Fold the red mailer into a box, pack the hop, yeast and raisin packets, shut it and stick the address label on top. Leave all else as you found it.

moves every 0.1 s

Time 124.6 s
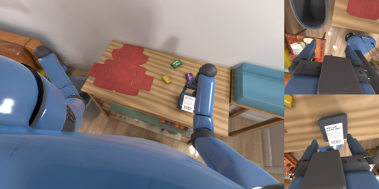C563 R584688343500600500594500467094e568644266 L384682365500600500595500467094e429639301

hold
L500500500500511500500
L500500500500528500500
L500499500500541500500
L500499500500547500500
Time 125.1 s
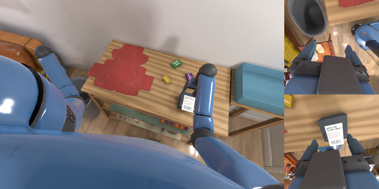C563 R584688343500600500594500467094e568644266 L384682365500600500570500429094e429639301

L500500500500549500500
L500500500500550500500
L500500500500551500500
L500499500500551500500
L500499499500547500500
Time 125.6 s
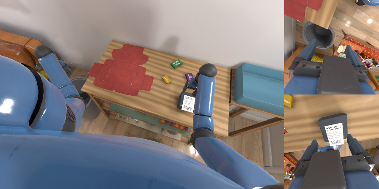C563 R584688343500600500594500467094e568644266 L384682365500600500483500401094e429639301

L500500499501541500500
L500500500501528500500
L500500500500512500500
hold
hold
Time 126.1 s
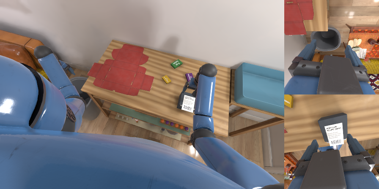C563 R584688343500600500594500467094e568644266 L384682365500600500451500413094e429639301

hold
B501503501
B504511502
B508522504
B512533506
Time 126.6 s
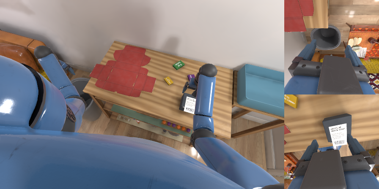C563 R583688344499600500594501467094e566644267 L383681365499600501452500412094e427639302

L496504503 B516542509
B518550510
B520556511
B521559511
B522560512
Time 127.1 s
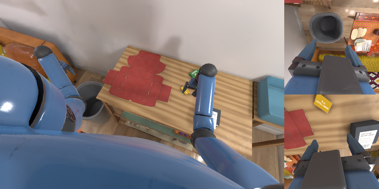C563 R584688343500600500594500467094e568644266 L384682364500600500452500412094e429639301

B522559512
B521558512
B519554511
B517548509
B515540508
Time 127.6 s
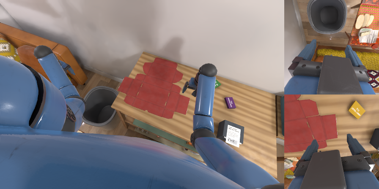C563 R584688343500600500594500467094e572644263 L384682364500600500452500412094e433639298

B511530506
B507520504
B503510502
hold
hold
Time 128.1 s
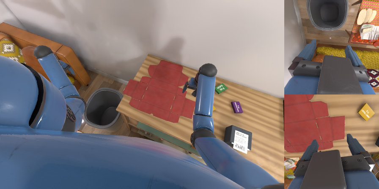C563 R584688343500600500594500467094e569644266 L384682364500600500452500412094e430639301

hold
hold
hold
hold
hold
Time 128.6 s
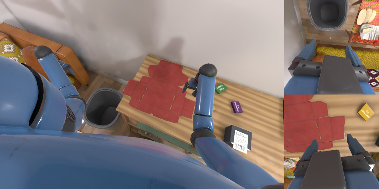C563 R584688343500600500594500467094e569644265 L384682364500600500452500412094e430639300

hold
hold
R495511479500501500460 L523505496500488500460
R489522459500502500460 L546511493500477500460
R487526450500502500460 L555513491500473500460
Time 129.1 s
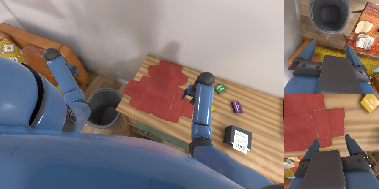C563 R581694331500600500594500465077e567648256 L397685362500600500472500404090e436643297

R488525451500502500460 L555512490500472500500
R488525451500502500460 L554513491500472499460
R488524455500502500460 L554514492500472499460
R492515473500502500460 L553514492500472499460
R498505491500501500463 L553513492500472500460
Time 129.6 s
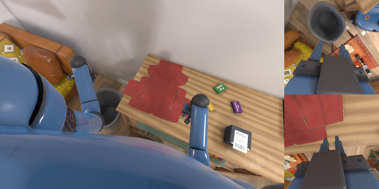C563 R575705311500600500593500462016e562654233 L426692358500600500525501403052e450650285

L554513493500472500460
L554514493500473499460
L554513492500473499470
L553513491500472499500
L553513491500472499500
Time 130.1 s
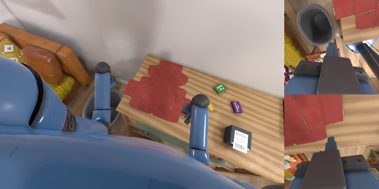C563 R575705311500600500593500462000e562654232 L456699354499600500570501428000e458653275

L554513492500472499500
L554513492500472499500
L550512493500474499500
L531508496500484499500
L510503499500494499500
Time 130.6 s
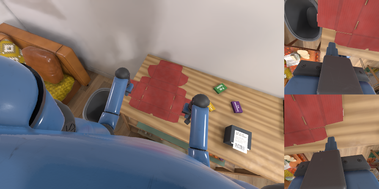C563 R575705311500600500593500462000e561654232 L479705350499600500592501462000e461653272

R499499500
hold
hold
hold
hold
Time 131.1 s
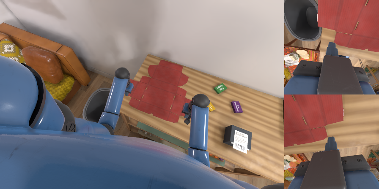C563 R575705311500600500593500462000e562654233 L479705351500600500593500462000e461653273

L500499501
hold
hold
hold
R500502500 L500502500
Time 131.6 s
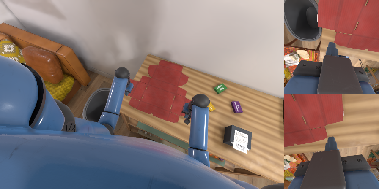C563 R575705311500600500593500462000e562654233 L479705351500600500593500462000e461653273

R500508500e500508501 L500508500e500508501
R500517500e500517500 L500516500e500517501
R500523500e500522500 L500523500e500522500
R500526500e500521500 L500526500e500521500
R500523500e500520500 L500523500e500520500
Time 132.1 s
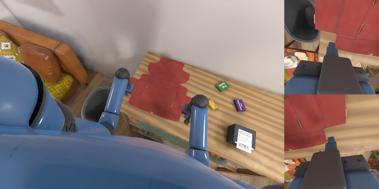C563 R575707311500600500593500462000e562653232 L479707351500600500593500462000e461652273

R500519500e500520500 L500519500e500520500
R500517500e500520500 L500518500e500520500
R500514500e500520501 L500514499e500520501
Re500513501 Le500513501
hold
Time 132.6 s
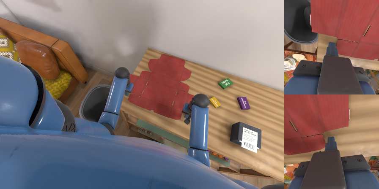C563 R575705311500600500593500462000e562654232 L479705351500600500593500462000e461653273

hold
hold
hold
R497509501 L500509500
R494515503500499501500 L500516501
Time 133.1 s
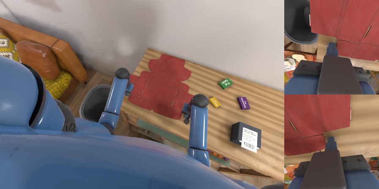C563 R574708312500600500593500462000e562654233 L479707351500600500593500462000e461653273

R493512504 L503513499
R493505504500500500500 L506505498500499501500
R492503504 L508503497
R492503504 L508503497
hold
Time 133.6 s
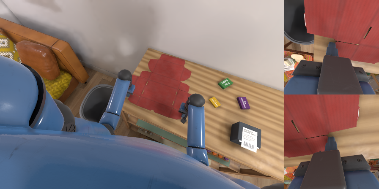C563 R572709314500600500593500462000e562654235 L481709351499600500593501463000e462653273

R496501502 L504501499
R495494502 L504494499
R494486503 L506486498
R492480504 L508481496
R489480504 L511480495499501498500
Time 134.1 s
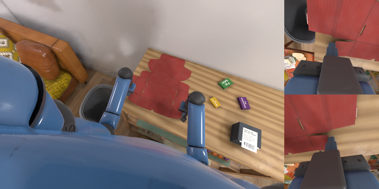C563 R570703314501600500593499462000e562654235 L482703350498600501593502463000e462653273

R487482505 L514482494
R488487505 L512488494
R503501499502500506500 L497503501498500495500
R518516493503500509500 L482517507496500491500
R517526493504500509500 L483525507496500490500
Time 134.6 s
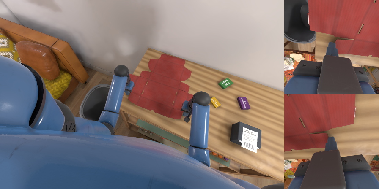C563 R573703313493600502592507462000e562654234 L480703351506600497593493463000e462653274

R506526497504500509500 L493526502497500491500
R496517500504500509500 L504517497497500492500
R489504504504500508500 L511504495497500491500
R487494505504499509500 L513493495496501490500
R489486505504500510500 L511486496495500490500
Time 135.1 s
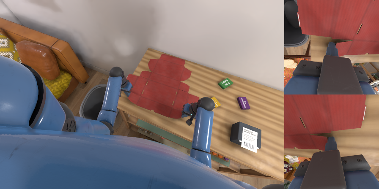C563 R570707314476597509590526464000e562654232 L483706350523597490590475464000e460653276

R487481506504500511500 L513482495495500489500
R483481507504500511500 L517482493496500489500
R479485509504500509500 L521485491496500491500
R479487509503500507500 L521487492497500494500
R480489508 L520489492
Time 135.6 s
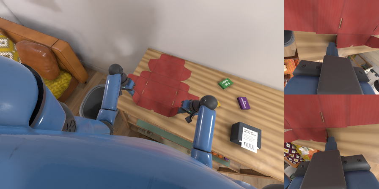C563 R560698318461591515584542466000e562654232 L492698345538591484585459466000e460653276

R481492508500500499500 L519493492500500500500
R479497509499500496500 L521498491502500503500
R477502509498500495500 L523502490503500505500
R477507509497500494500 L523507490502500506500
R478511509497500494500 L522511491502500507500
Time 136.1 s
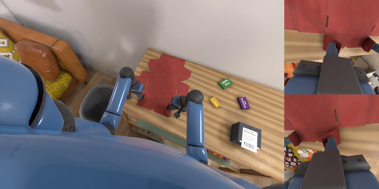C563 R549698322468594512587534465000e561653236 L503698341531594487587466465000e462653273

R481515508497500493500 L519515492503500507500
R485518506497500492500 L515518494503500507500
R490517503498500494500 L509518496503500506500
R495514502499500496500 L505515498502500504500
R498509501499500498500 L502509499501500502500
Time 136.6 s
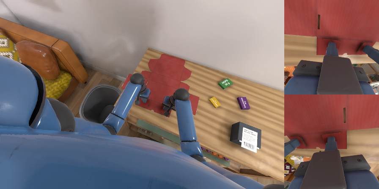C563 R542706325480598508590522463000e559653241 L510707338520598492591479464000e464653271

R500502500 L500502500
R506490498 L495490502
R514477495 L487477505
R524475490 L476475509
R531482490 L471481515500500501500
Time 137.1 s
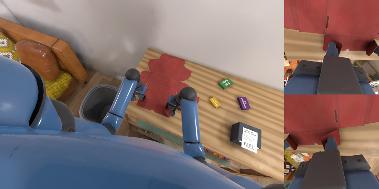C563 R550698322480598508591521463000e560653239 L503699341519598492591479464000e463653271

R536491507499500498500 L480491531501500503500
R538498529498500495500 L493498547501500504500
R539502540497500494500 L500502556501500505500
R539502542498500495500 L501502557502500506500
R538501540498500495500 L500501555503500506500
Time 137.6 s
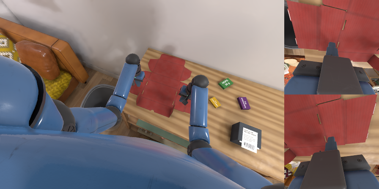C563 R571698338488599504592513463000e565649254 L499698367511599494592488463000e468648291

R538500537498500494500 L500500554503500505500
R538500537499500494500 L500500554503500505500
R537503536499500495500 L499502552503500505500
R532513528498500495500 L496512543503500504500
R526522519498500495500 L494522533502500504500
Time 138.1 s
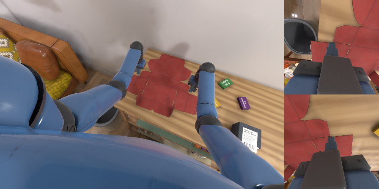C563 R588700356496600500593504463000e573636278 L498700392503600498593497463000e475632317

R519521511499500496500 L494521521502500503500
R509510504 L496510509
hold
R499499499
hold
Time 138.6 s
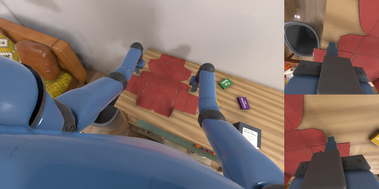C563 R594706359500600499593500463000e575632283 L497706398500600500593500462000e476625324

hold
hold
R499507501 L502507500
R498512501 L504512498
R495509502 L505509497
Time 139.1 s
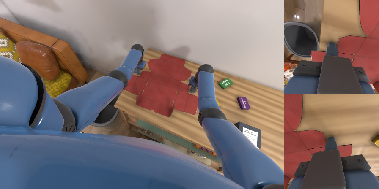C563 R593709359500600499593500462000e575631284 L498709398500600500593500462000e477624325

R493504503 L506504497
R492504504 L508504497
R492504504 L508504497
R493504503500499501500 L506503498
R495502502 L504502499
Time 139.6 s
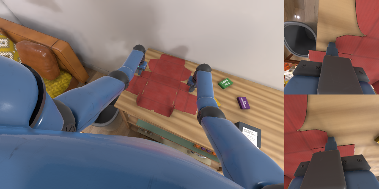C563 R591709361500600500593500462000e574630286 L500709397499600500593501462000e478624325

R495495502 L504495498
R493487502 L505486498
R491480504 L508481496
R488479504 L511480495
R486481504 L514482493499500499500
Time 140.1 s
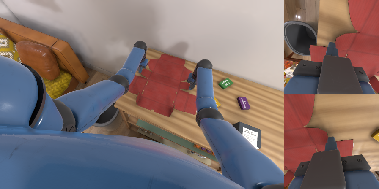C563 R589700362501600499593499463000e573631284 L502700397499600501593501463000e478627322

R487487504 L513488494
R502503498502499505500 L497503500498500495500
R517518493503499509500 L482518506496500492500
R518527493503500509500 L483527507496500491500
R508526498504500509500 L493526504496500491500
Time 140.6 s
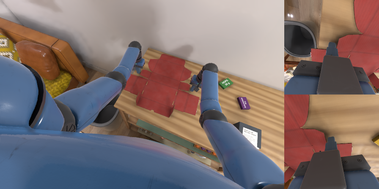C563 R592706359490599503592511463000e576632282 L498706397509599496592490463000e475625324

R496516501504500509500 L504516498496500491500
R489503504504500509500 L510502495497500491500
R487494504504500509500 L512494494497500490500
R488487504504500510500 L511487496496500490500
R486482506504500511500 L514482495495500489500
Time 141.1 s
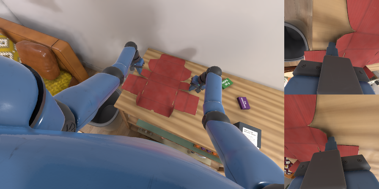C563 R588705361472596511589530464000e579632281 L503704396527596489589471464000e472622328

R482481507504500511500 L517482492495500489500
R478484508504500509500 L521485491496500491500
R480487508503500507500 L521487492497500493500
R480490508 L521490491499500497500
R480493508500500499500 L520493491500500501500
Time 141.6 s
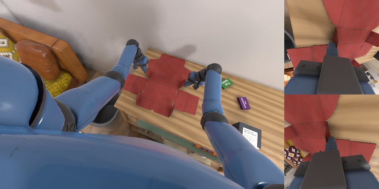C563 R577697366461591515584542466000e578633280 L513697391538591485585459466000e473625325

R478497508498499496500 L521498490501500504500
R477502509497500495500 L523502491502500505500
R477507509498500494500 L523507491503500506500
R478511509498500493500 L523511491503500506500
R481515508497500493500 L519515492503500507500
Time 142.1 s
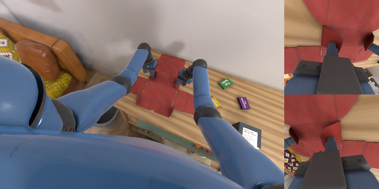C563 R565701370472595511588530464000e570630285 L526701386528595489589470465000e481628320

R485517506497500493500 L515517494503500508500
R490516504498500493500 L509517496503500506500
R495514502498500495500 L505515498502500504500
R498509500 L502509499
R500503500 L500503500500500501500
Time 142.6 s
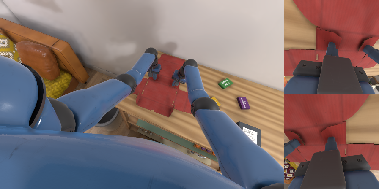C563 R562707373481598508591521464000e567624293 L529707386519598493591480464000e487625322

R505491498 L494491502
R514478494 L487478505
R524474489500500500500 L476475509
R531480483 L467480509
R532490473499500498500 L458490503501500502500
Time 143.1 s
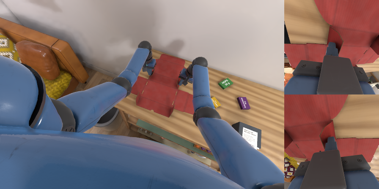C563 R571698368480598508591521463000e570631285 L520698389519598492591480464000e481629319

R531498464498500496500 L453498495502500504500
R529502459498500495500 L451501490502500505500
R529501457498500495500 L450501490502500505500
R529501457498500495500 L450501489502500505500
R529501458497500494500 L450501489502500506500
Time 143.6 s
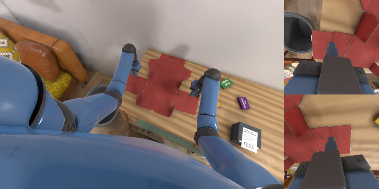C563 R589698344490599504592511463000e572643267 L490698384510599497592490463000e469639309

R528502458497500494500 L451502490502500506500
R528506460497500495500 L453505492502500505500
R527517466497500495500 L458516495502500505500
R523525475498499495500 L466525498501500505500
R513519487 L481520499501500504500
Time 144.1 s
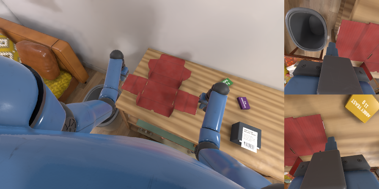C563 R602704327498600500593502463000e572649253 L469704381501600499593498463000e462644301

R504507496
hold
hold
R500499500
hold
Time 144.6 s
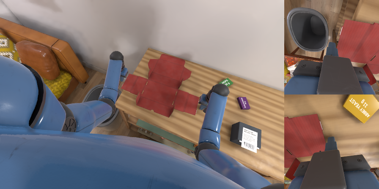C563 R603706326499600500593501463000e572649252 L468706380500600500593501463000e462645301

hold
R500499501
hold
hold
hold
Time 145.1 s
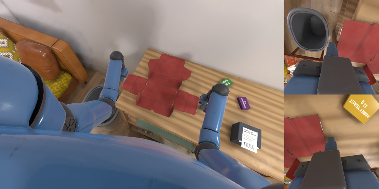C563 R603706326499600500593501463000e572649253 L468706380500600500593501463000e462645301

R498506500 L500506499
R496512501 L502512499
R494510502 L505511498
R493504503 L506504498
R492503503500501500500 L506501497
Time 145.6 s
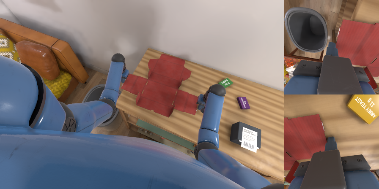C563 R601709327500600500593500463000e571649253 L470710380499600500593501463000e462645301

R492503503 L506500498
R493503502
R495501502 L502499500
R494494502 L503492499
R493486503 L505484498
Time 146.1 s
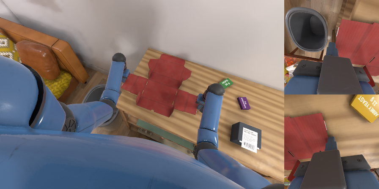C563 R599707327501600500593499462000e571649252 L471707379499600501593502463000e463645299

R491480503 L508480496
R489479504 L511480494
R487481505 L513482494
R488485505503499502500 L512486494500500497500
R501494499516500504500 L499495500508499486500
